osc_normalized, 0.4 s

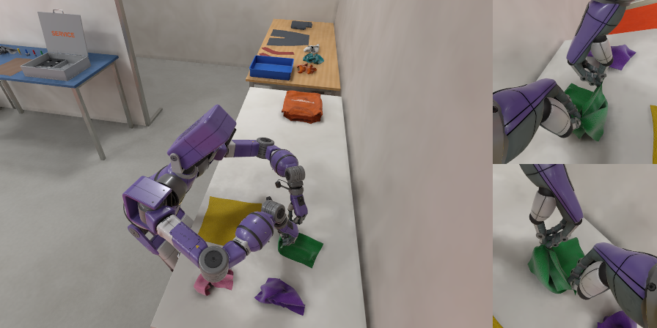R 524 42 911, -21 -5 -98, 88 43 -21, 0, tips 16 51 119, 22 55 125, 5 54 124, -12 50 121. L 525 147 911, -23 -6 -97, -81 57 16, 0, tips 15 -45 121, 19 -57 125, 3 -54 124, -13 -51 122. Base. Camera 659 -687 1956, -30 69 -66, 91 41 2

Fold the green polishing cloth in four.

[0.202, 0.005, -0.045, -0.016, 0.033, -0.051, 1.00, 0.000, 0.000, 0.000, 0.000, 0.000, 0.000, 0.000, 0.000, 0.000, 0.000, 0.000, 0.000, 0.210, 0.004, -0.041, -0.007, 0.056, -0.005, 1.00, 0.000, 0.000, 0.000, 0.000, 0.000, 0.000, 0.000, 0.000, 0.000, 0.000, 0.000, 0.000, 0.000, 0.000, 0.000]
